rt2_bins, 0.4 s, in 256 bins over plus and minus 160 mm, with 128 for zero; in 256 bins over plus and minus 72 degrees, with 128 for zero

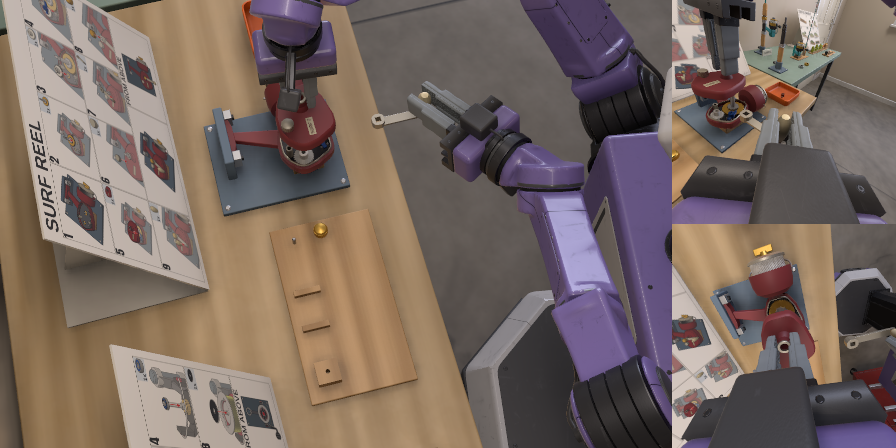R 510 -248 157, 0 0 -100, -100 -7 0, 16. L 351 -232 146, 63 -75 -17, -77 -64 0, 16. Base. Camera 491 477 1321, -1 -42 -91, -100 8 -3

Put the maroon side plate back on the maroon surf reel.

0 129 126 120 128 128 128 255 128 128 128 128 128 128 255 128 128 128
